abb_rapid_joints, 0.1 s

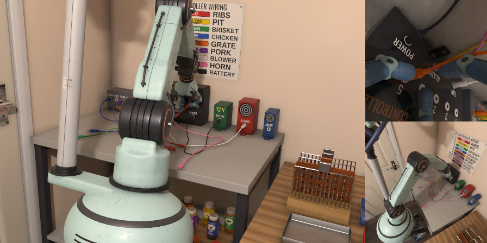R joints -14 26 94 7 24 -106, 594 169 90, 41 19 -89, -40 91 0, 30, tips 0 -22 132, 22 12 133, -19 10 132. Torso joints 236. Base. Camera -882 -491 529, 87 39 -30, 42 -90 4
MoveAbsJ [-13.7,25.8,94.3,6.8,24.2,-106.3], vmax, fine, tool0;
g_MoveTo 30.0;
Set_thumb [0.0,-22.0,132.2];
Set_index [22.5,11.7,133.4];
Set_middle [-19.0,10.4,132.3];
Set_torso [236.5];
Set_base [0.0,0.0,0.0];

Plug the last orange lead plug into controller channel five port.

MoveAbsJ [-15.5,20.3,99.2,2.9,24.5,-100.2], vmax, fine, tool0;
g_MoveTo 28.2;
Set_thumb [0.0,-21.1,132.2];
Set_index [22.3,10.7,133.3];
Set_middle [-18.0,10.4,132.3];
Set_base [0.2,0.0,0.0];
